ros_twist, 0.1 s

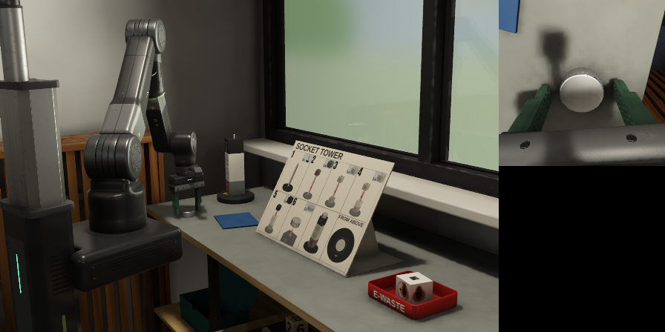R 464 210 22, 0 0 -100, -99 17 0, 70. Base. Camera -772 -1286 575, 70 68 -21, 69 -72 -2

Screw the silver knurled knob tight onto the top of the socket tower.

twist: {linear: {x: 0.000, y: 0.000, z: 0.000}, angular: {x: 0.00, y: 0.00, z: 0.00}}
gripper: {position: 0.070}
cmd_vel: {linear: {x: 0.000, y: 0.000}, angular: {z: 0.00}}
